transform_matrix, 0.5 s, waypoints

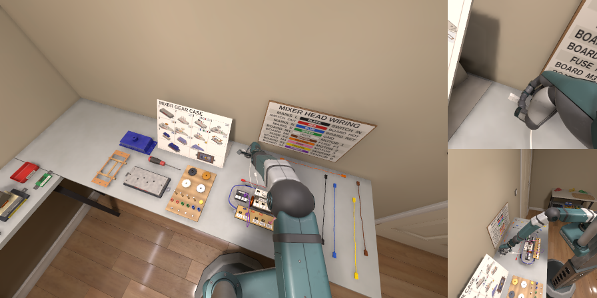R 146 723 78, -31 23 -92, 59 80 0, 0, tips 18 41 106, 20 51 107, 7 45 62. Base. Head 82 58. Camera -51 241 930, 7 52 -85, 99 -14 0
matrix: -0.741 0.595 -0.312 0.146 0.548 0.804 0.231 0.723 0.388 0.000 -0.922 0.078; gripper: 0.000; thumb: 0.018 0.041 0.106; index: 0.020 0.051 0.107; middle: 0.007 0.045 0.062
base: 0.000 0.000 0.000
head: 1.432 1.014

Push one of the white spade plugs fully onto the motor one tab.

matrix: -0.732 0.607 -0.309 0.155 0.559 0.795 0.236 0.713 0.389 0.000 -0.921 0.148; thumb: 0.020 0.054 0.098; index: 0.021 0.040 0.100; middle: 0.007 0.045 0.063
